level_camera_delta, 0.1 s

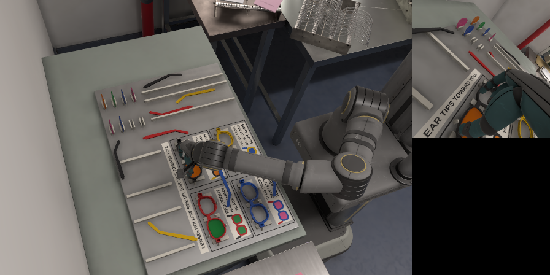R 27 1028 542, -7 99 -9, -37 6 93, 40, tips 13 3 104, 13 75 106, 5 36 62. Base. Camera 1088, 7 85 52, 100 -9 0

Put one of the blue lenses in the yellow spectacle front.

R446490510479495518499t500501500i500500500m500500499 B500500500
